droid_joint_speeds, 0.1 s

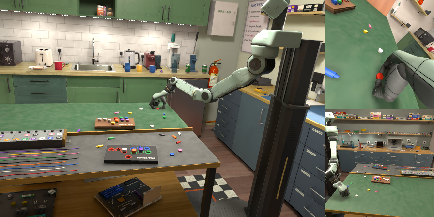R joints 49 45 54 27 -73 -47, 632 -488 -3, 0 0 -100, 100 -7 0, 11, tips 22 34 128, 24 76 130, 8 52 90, -14 49 79. Torso joints 607. Base. Camera 613 1391 630, -1 -95 -31, -100 -1 7

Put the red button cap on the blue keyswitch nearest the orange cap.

[0.00, 0.00, 0.00, 0.00, 0.00, 0.00, 0.94, 0.000, 0.000, 0.000, 0.000, 0.000, 0.000, 0.000, 0.000, 0.000, 0.000, 0.000, 0.000, 0.000, 0.000, 0.000, 0.00]
